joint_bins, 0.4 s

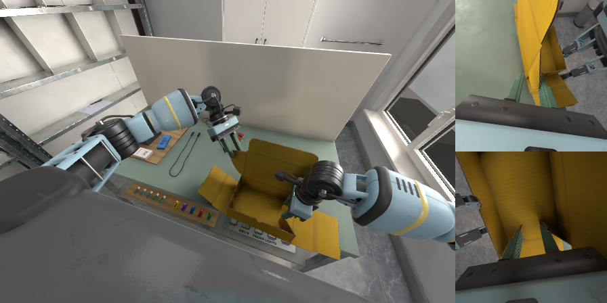R joints 84 35 -90 113 -108 77 -7, 391 -89 916, 3 16 -99, 100 -7 2, 37. L joints 84 34 -69 76 -68 88 -76, 496 129 1021, -30 -57 -76, -90 43 3, 31. Torso joints 499. Base. Camera 114 28 1425, 66 23 -71, 33 -94 0

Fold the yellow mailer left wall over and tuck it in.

128 128 128 128 128 128 128 87 132 151 135 153 128 117 162 74 128 128 128 128
